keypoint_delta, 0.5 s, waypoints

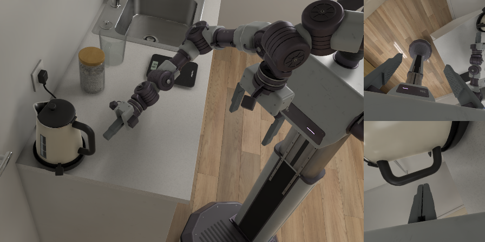R -103 1040 781, -57 27 -78, 19 96 20, 0. L 263 641 570, 0 100 0, -59 0 81, 104. Camera 1163, 12 75 65, 99 -16 0

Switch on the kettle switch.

R528495386453542566462539565 L499500499501500501501500501
